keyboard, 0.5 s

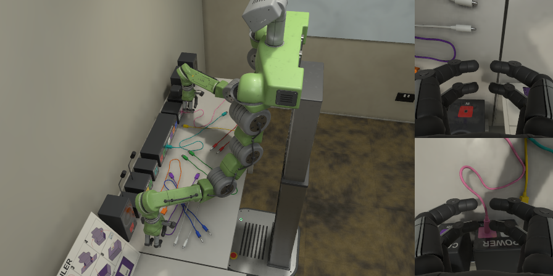R -146 1336 1616, 5 100 -1, -27 0 -96, 15, tips 19 -15 131, 18 16 130, -18 15 131, -18 -16 131. L -256 1325 785, 0 100 0, -23 0 -97, 14, tips 18 15 131, 18 -15 130, -18 -15 131, -18 15 131. Base. Camera 2249, -3 70 72, 100 4 0

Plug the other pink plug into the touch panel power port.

R> d79 r15 w54 i1 e35 j1
